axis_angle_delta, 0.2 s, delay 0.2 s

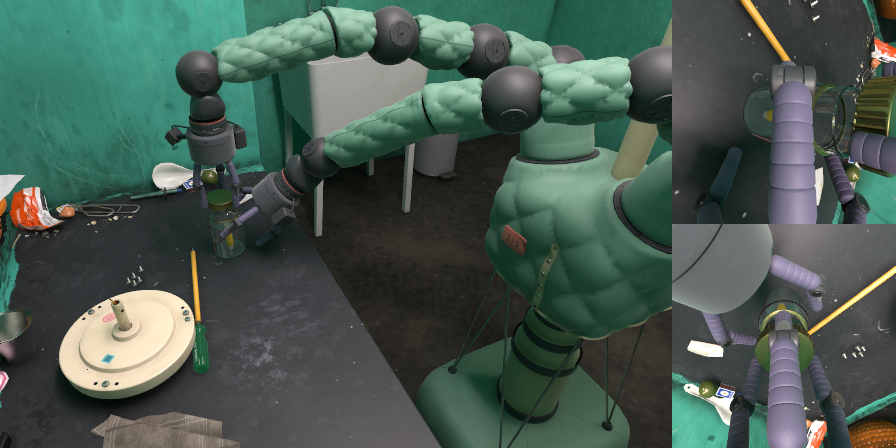R 737 -286 934, 0 0 -100, 33 95 0, 56. L 718 -280 852, 69 -27 -67, 63 -24 74, 102. Camera 847 520 1452, -33 -73 -60, -91 41 0

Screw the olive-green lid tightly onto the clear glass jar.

right position: -0.1 0.2 -0.2; gripper: 4.7
left position: 0.1 0.2 0.1
